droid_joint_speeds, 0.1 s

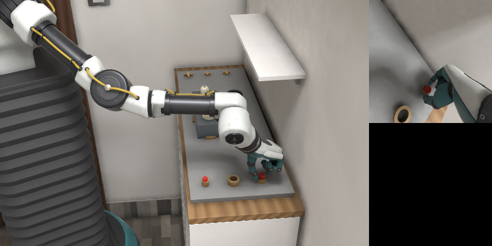R joints 33 46 45 59 -57 -38, 488 -627 44, 1 -1 -100, 100 1 1, 16, tips 15 25 124, 16 69 126, 6 43 74, -10 40 66, -21 39 59. Torso joints 440. Base. Camera -85 -1355 796, 36 76 -54, 89 -45 -3

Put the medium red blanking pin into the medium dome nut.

[0.00, 0.00, 0.00, 0.00, 0.00, 0.00, 0.92, 0.000, 0.000, 0.000, 0.000, 0.000, 0.000, 0.000, 0.000, 0.000, 0.000, 0.000, 0.000, 0.000, 0.000, 0.000, 0.000, 0.000, 0.000, 0.00]
